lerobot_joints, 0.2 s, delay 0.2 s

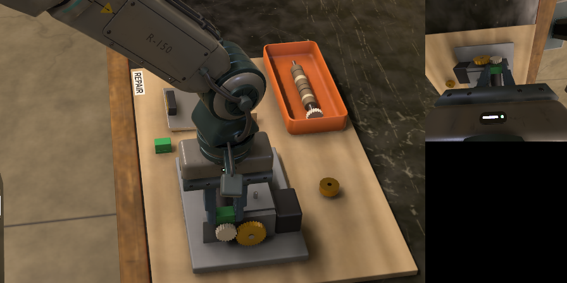R joints 37 24 37 120 -20 42 -73, 479 -35 86, 0 2 -100, -100 8 0, 25. Torso joints 508. Base. Camera 326 -644 784, 16 72 -67, 97 -22 0
{"j1.pos": 36.6, "j2.pos": 24.3, "j3.pos": 37.1, "j4.pos": 119.6, "j5.pos": -19.6, "j6.pos": 42.3, "j7.pos": -73.0, "grip.pos": 23, "t1.pos": 507.9, "forward.pos": 0.0, "left.pos": 0.0, "turn_left.pos": 0.0}

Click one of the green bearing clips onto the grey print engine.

{"j1.pos": 36.3, "j2.pos": 25.0, "j3.pos": 36.6, "j4.pos": 119.7, "j5.pos": -20.1, "j6.pos": 42.0, "j7.pos": -72.7, "grip.pos": 0, "t1.pos": 506.3, "forward.pos": 0.0, "left.pos": 0.0, "turn_left.pos": 0.0}
